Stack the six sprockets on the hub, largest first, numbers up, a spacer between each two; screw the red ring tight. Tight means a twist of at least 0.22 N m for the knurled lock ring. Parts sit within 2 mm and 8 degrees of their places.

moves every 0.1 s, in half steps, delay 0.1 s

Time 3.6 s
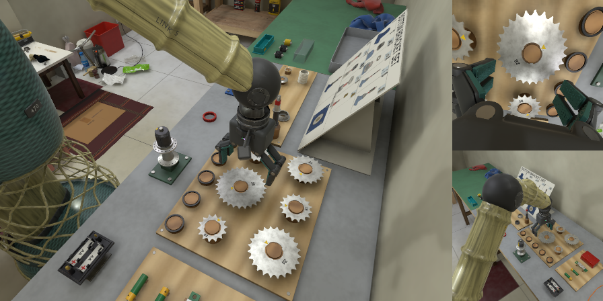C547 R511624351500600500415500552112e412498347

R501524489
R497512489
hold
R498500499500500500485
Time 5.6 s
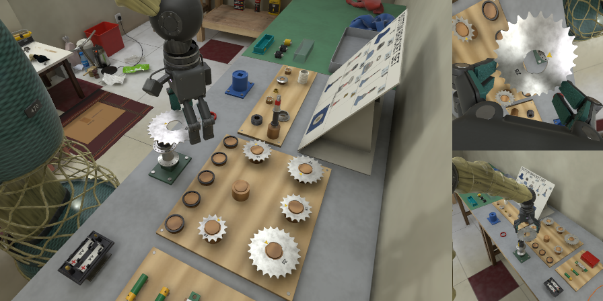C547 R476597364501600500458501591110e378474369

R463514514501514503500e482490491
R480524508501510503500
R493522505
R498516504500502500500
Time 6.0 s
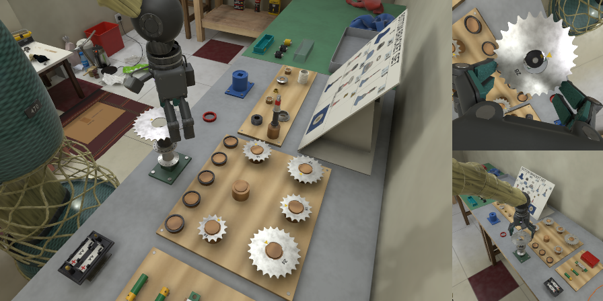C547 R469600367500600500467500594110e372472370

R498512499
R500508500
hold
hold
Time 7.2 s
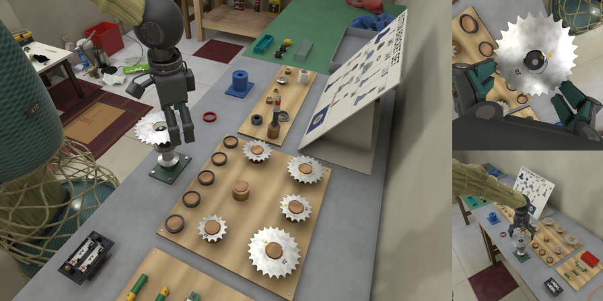C547 R469603367500600500467500594110e374473370

R500514500
R498520499
R498526499
R500528500
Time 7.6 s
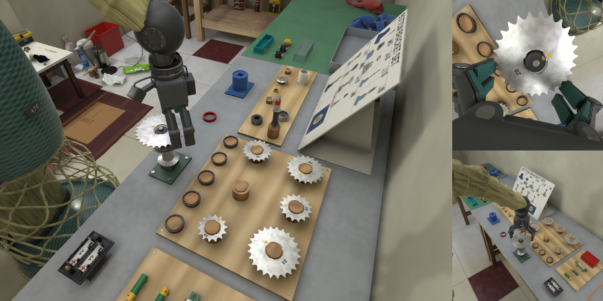C547 R469607367500600500467500594110e376474369

R499532502
R498536499
R500528500
R498516499
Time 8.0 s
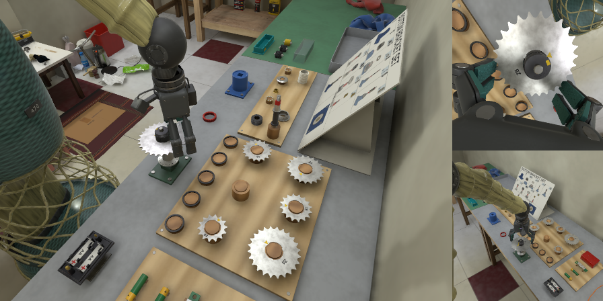C547 R469614367500600500467500594110e380476369

R498506499
hold
hold
R500500500499500502514
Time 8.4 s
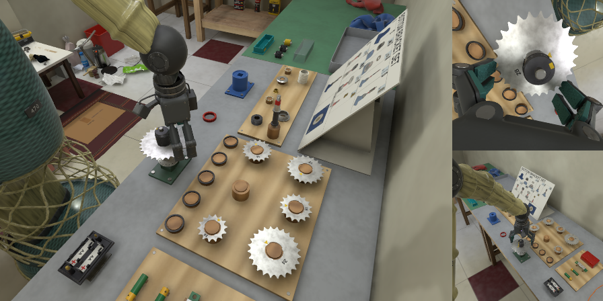C547 R469615367500600500467500594110e381476369

hold
R502498501500500500500
R510496503
R512486504
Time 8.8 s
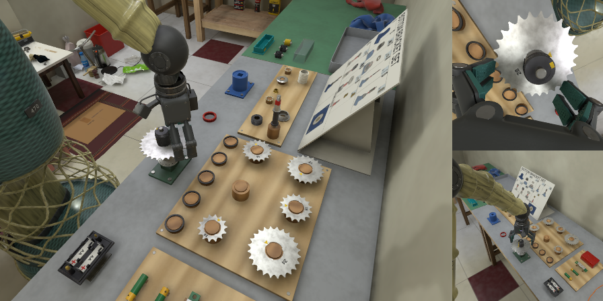C547 R470615367500600500467500595112e381477370

R505472503
R499444502
R500412500
R500404482500498500500e450474492
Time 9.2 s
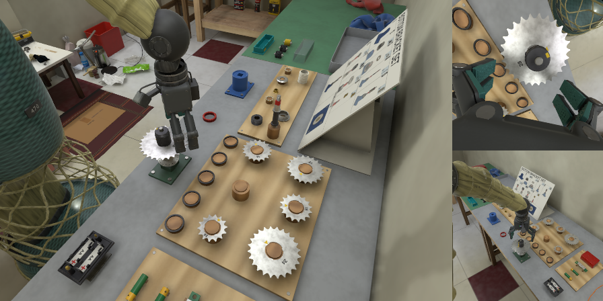C547 R471606367500600500467500595112e378475370

R499422450500494500500
R500464419500490500460
R500514396500486500460
R499546389499484502460
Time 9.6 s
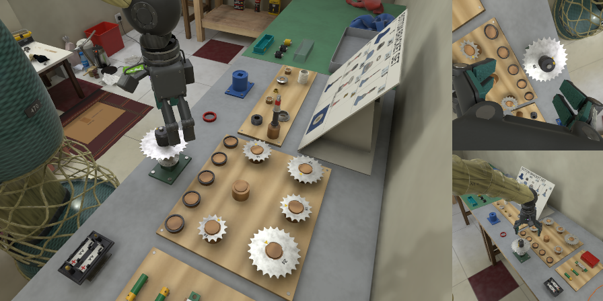C547 R470594355500600500462500592106e370470363

R499554389499484502460
R498560393500484500481
R497568399500486500500
R496572417498488499500
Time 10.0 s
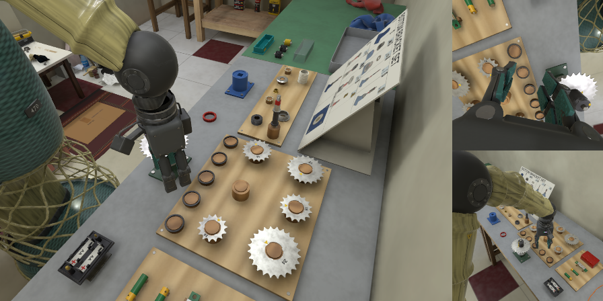C547 R470608328499600501450499587054e378474340

R498568447498490499500e536524465
R499556472498494499500
R498540490
R499524497498498499500
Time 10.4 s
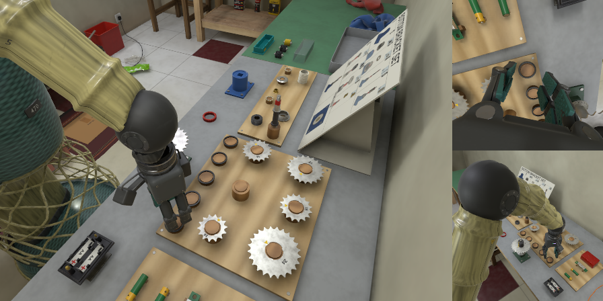C547 R470619320499600500446499584054e384478334

R500512500
R499506502
hold
hold
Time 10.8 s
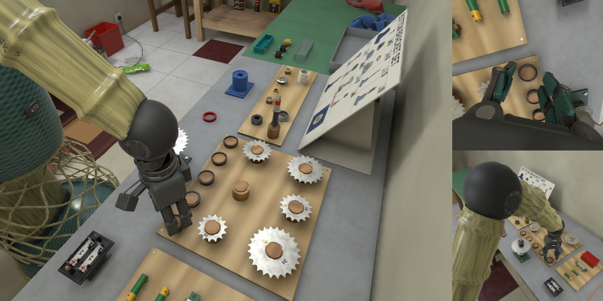C547 R470622320500600500445500584054e386479333

hold
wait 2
R500510500
R500520500
R500528500
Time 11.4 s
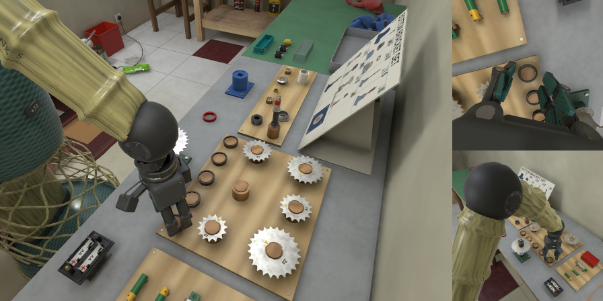C547 R470624320500600500445500584054e387480333

R500528500
R499520502
R499512502
hold
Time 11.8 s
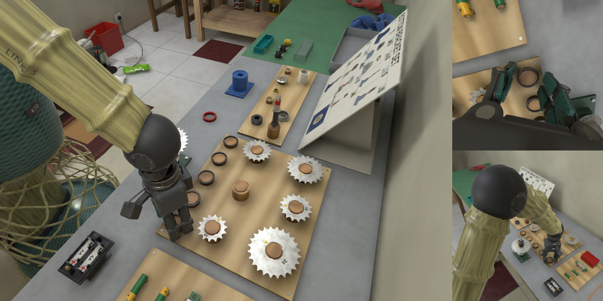C547 R470628320500600500445500584054e390482333

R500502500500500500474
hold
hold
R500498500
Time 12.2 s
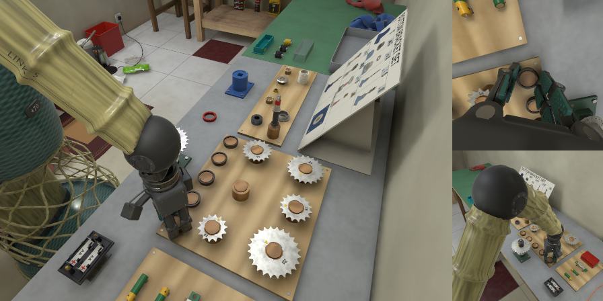C547 R470629320500600500445500584041e390482333

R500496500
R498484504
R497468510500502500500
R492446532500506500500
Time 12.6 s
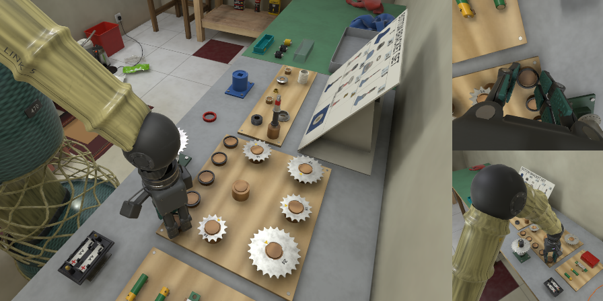C547 R469627321500600500445500584041e389481333

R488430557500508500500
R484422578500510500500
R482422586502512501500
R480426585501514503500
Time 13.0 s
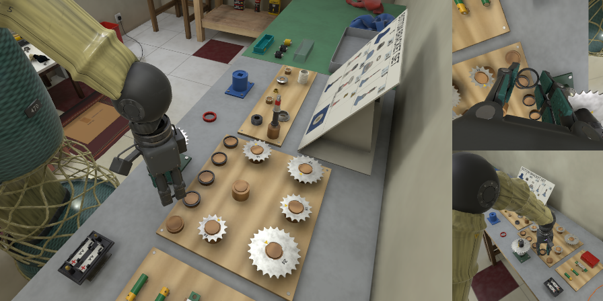C547 R467612334500600500451501587041e380474342

R480428585501516503500
R481428587502514501500e444478572
R482434586500512500500e447482567
R483456575500510500500e461490552
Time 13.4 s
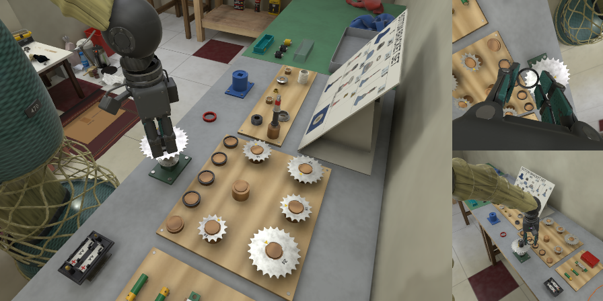C547 R462594355500600499462501592041e364468362

R487480559502506501500e478496538
R492506537504504502500e496502520
R496520520e509504509
R498524508500502500500e512504502
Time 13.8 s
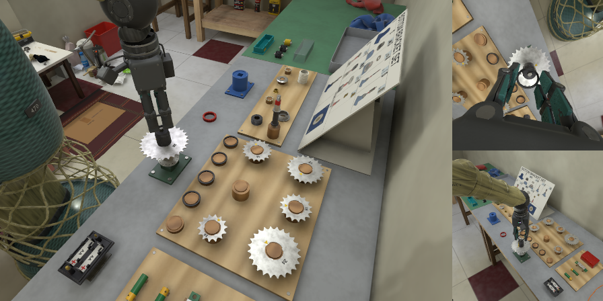C547 R460593363500600500465500594041e361467367

R501518503e511504501
R499512502e506504501
R499508502
hold
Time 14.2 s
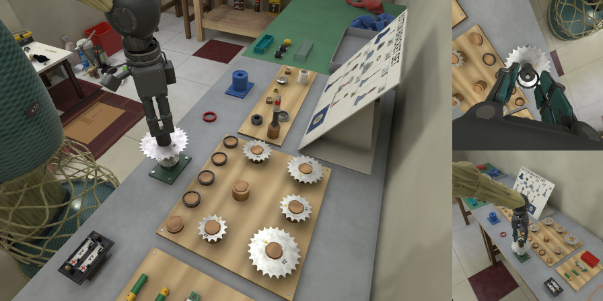C547 R460597364500600500466500594041e364468368

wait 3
R500500500
hold
hold
R500502500
R498504499
R498512499
R500520500
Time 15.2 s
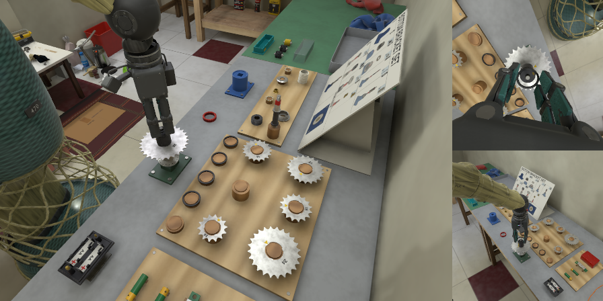C547 R460598364500600500466500594041e364468368

R500526500
R500528500
R499532502
R500532500
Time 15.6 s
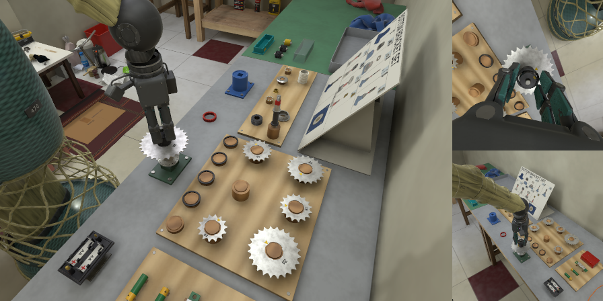C547 R460603364500600500466500594041e367469368

R500528500
R498518499
hold
hold
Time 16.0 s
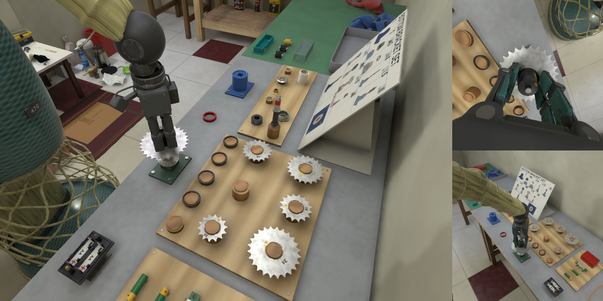C547 R460609364500600500466500594041e371471367

hold
R500500500500500500514
R500500500500500500513
hold
hold
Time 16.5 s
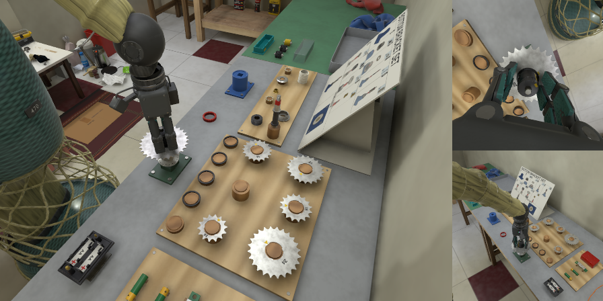C547 R460609364500600500466500594054e371471367

R499490502
R499472502
R501444498
R506414492e457482500
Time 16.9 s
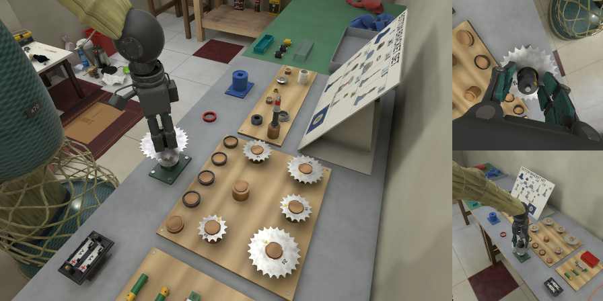C547 R460606364500600500466500594054e369470367

R527420474
R558458445499502502500
R582500421501504503540
R588530413502504501540
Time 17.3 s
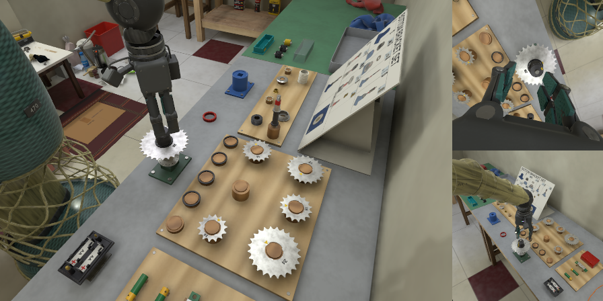C547 R466591358500600500466500594054e366468364

R585540416500502500540
R584540418498502499538
R587544417498504499500
R586546414
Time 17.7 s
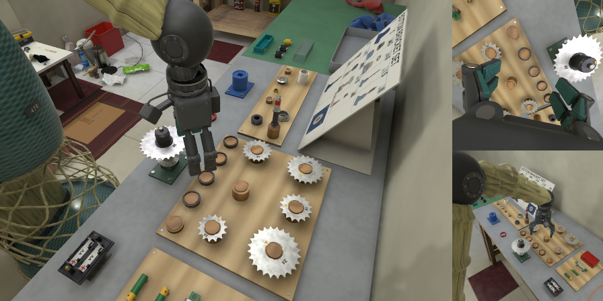C547 R485598340499600501468499595107e384477352

R583544415499502497500
R585542416499504497500e575562456
R585544416
R586546418498502499500
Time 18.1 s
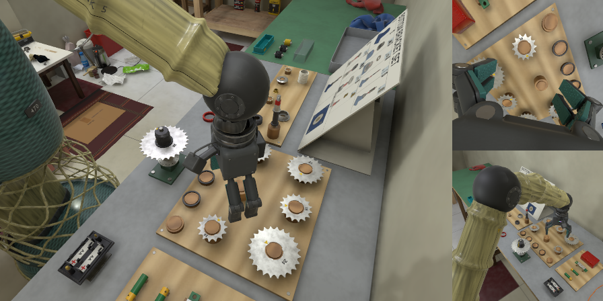C547 R503607321499600501470499596110e401489341

R573546425
R556544441499502497500
R537538463
R521530482
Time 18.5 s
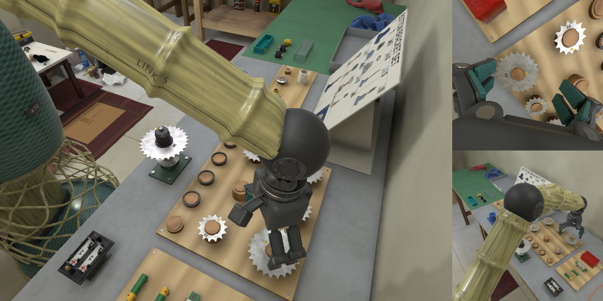C547 R518616306499600501472499596110e415504331

R508524493
R502516496
R500508500
hold
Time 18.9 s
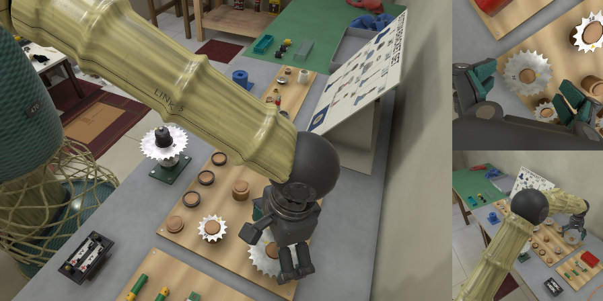C547 R521621303499600500472499596110e418508329

hold
hold
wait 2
R500514500
R498526499
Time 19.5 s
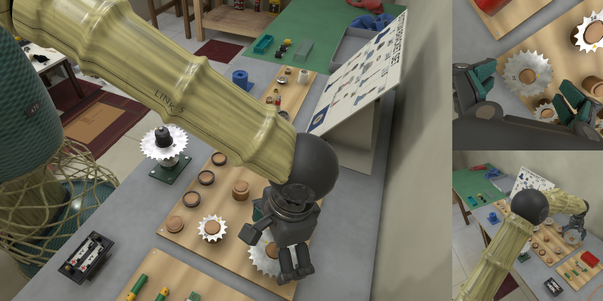C547 R521622303500600500472500596110e418508329

R498526499
R500516500
R499508502
R499504502500502500474
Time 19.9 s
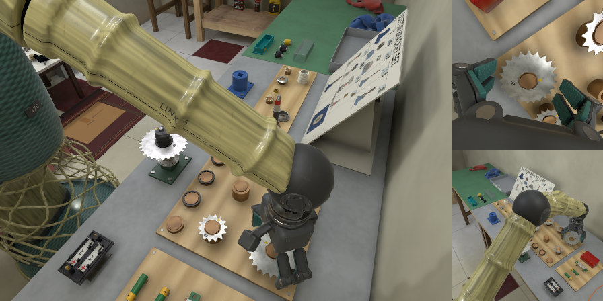C547 R521626303500600500472500596110e420510329

hold
hold
hold
R499496502
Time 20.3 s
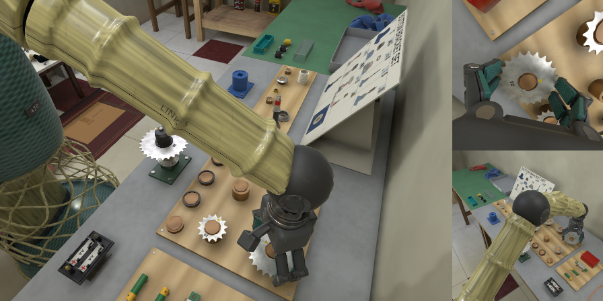C547 R521627303500600500473500596097e420510329

R495484504500498500500
R487468511500496500500
R465452536500494500500
R441444561500490500500
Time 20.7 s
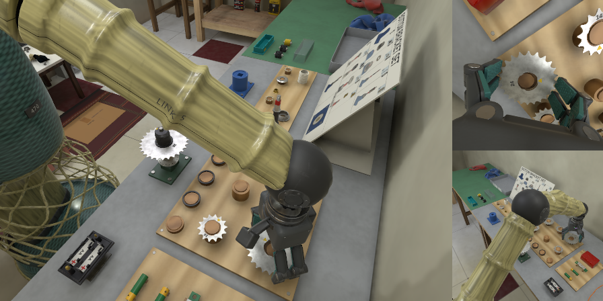C547 R519623305500600500471500596097e416505331

R424444575500486500500
R419448582499484502500
R419454582501484503500
R418456583501482503500e428438543
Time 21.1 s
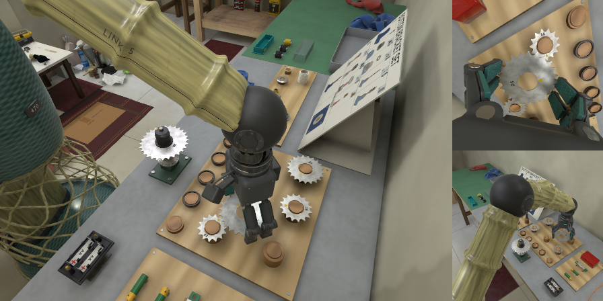C547 R505613319501600500462500593097e404492338

R416454582501480503500e424440541
R416452582499480502500
R416454582502482501500
R416456582502482501500
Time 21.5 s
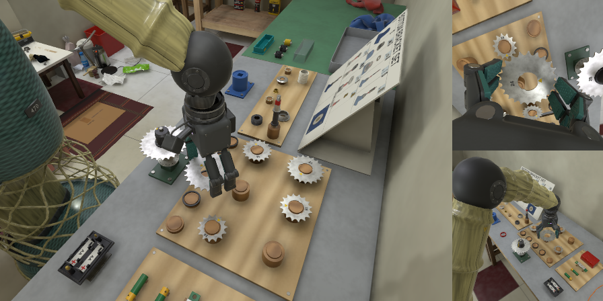C547 R485602339500600499448501586097e383476349

R416456582501482503500
R419460582501484503500
R431478572501486503500
R443498556502490501500
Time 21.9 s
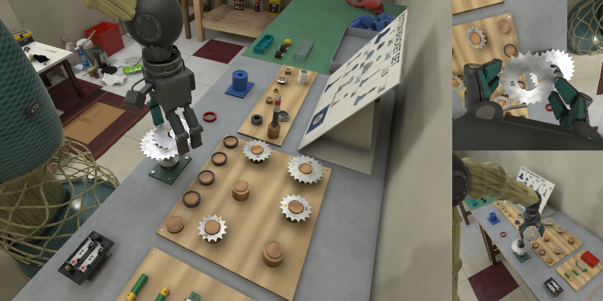C547 R467594357500600499438501579097e367468356

R464516535502494501500
R481526519502496501500
R493526510
R498520504e511506508
